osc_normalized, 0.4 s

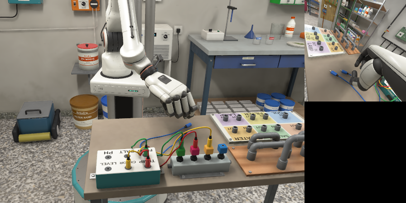R 495 335 73, 1 29 -96, 60 76 24, 6, tips 24 47 154, 25 87 157, 9 61 105, -14 57 94, -30 55 84. Base. Camera 1348 288 547, -90 -7 -43, -9 100 3

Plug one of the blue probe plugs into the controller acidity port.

[-0.176, 0.002, -0.155, -0.077, 0.361, -0.110, 0.91, 0.000, 0.000, 0.000, 0.000, 0.000, 0.000, 0.000, 0.000, 0.000, 0.000, 0.000, 0.000, 0.000, 0.000, 0.000, 0.000, 0.000, 0.000]
